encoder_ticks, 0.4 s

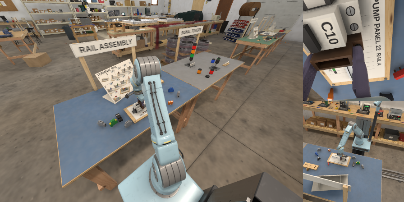R joints 21 38 2 97 -16 53 59, 566 -180 945, 0 -1 -100, 100 0 0, 49. Torso joints 529. Base. Camera 5 133 1523, 58 -46 -67, -62 -78 0
2286,2479,2072,3149,1862,2651,2715,49,529,0,0,2048

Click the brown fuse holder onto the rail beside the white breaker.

2284,2479,2075,3158,1871,2638,2720,39,529,0,0,2048
